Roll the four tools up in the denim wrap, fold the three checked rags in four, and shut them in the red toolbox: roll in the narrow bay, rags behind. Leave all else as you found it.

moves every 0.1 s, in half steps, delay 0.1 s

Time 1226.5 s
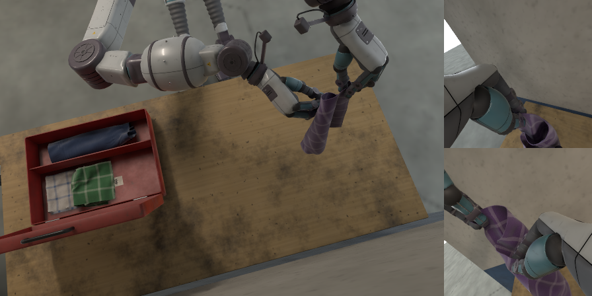C573 R562705351592537512513500401000t519552654i527568656m506563653e399718387 L572677343501597475415513550000t521453654i531437655m507442653e594676464

R494512498
R494510498
R494510498
R494508498
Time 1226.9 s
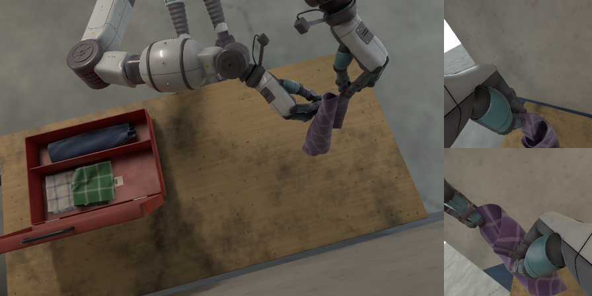C573 R561707351592537512513500401000t519552654i527568656m506563653e398719387 L572677343501597475415513550000t521453654i531437655m507442653e594676464

R496506499
R498504499
hold
hold
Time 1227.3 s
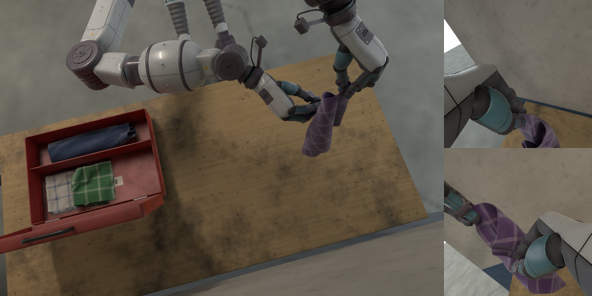C573 R560708351592537512513500401000t519552654i527568656m506563653e397720387 L572677343501597475415513550000t521453654i531437655m507442653e594676464

hold
hold
hold
hold
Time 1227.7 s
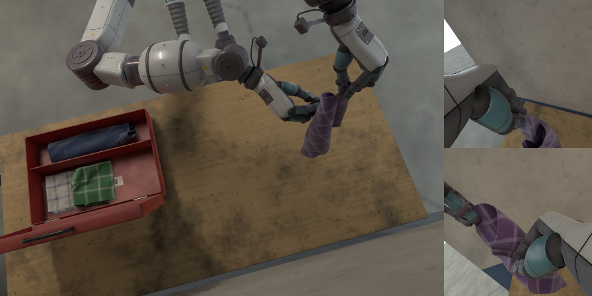C573 R560708350592537512513500401000t519552654i527568656m506563653e397720387 L572677343501597475415513550000t521453654i531437655m507442653e594676464

hold
hold
hold
R495500497499500502500 L501502498500502500500
R487500491498502506500 L504506498500506500500
